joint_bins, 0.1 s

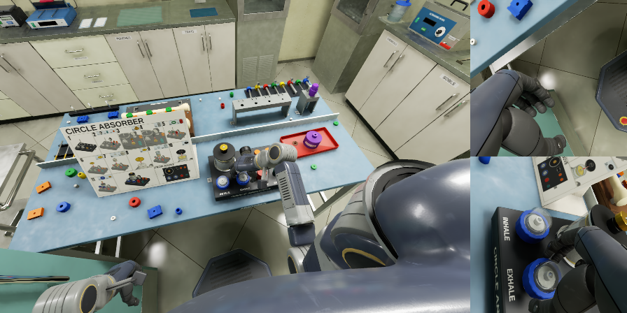R joints -29 0 39 100 31 -81 -60, 411 -161 73, 0 0 -100, 64 77 0, 58, tips 15 10 124, 24 83 125, 7 83 126, -10 41 66, -21 40 59. L joints -26 -51 27 133 19 -76 7, 157 252 94, -47 0 -88, -88 0 47, 40, tips 15 -19 124, 21 -75 125, 4 -74 126, -12 -75 122, -27 -77 109. Torso joints 738. Base. Head -18 56. Camera 98 -22 737, 53 -17 -83, -31 -95 0

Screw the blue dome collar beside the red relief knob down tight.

139 146 125 111 120 100 87 153 128 128 128 128 128 128 128 128 128 128 128 128 128 127 129 128 128 128 128 128 128 128 107 128 128 128 128 128 128 128 128 128 128 128 128 128 128 128 128 128 128 128 128 128
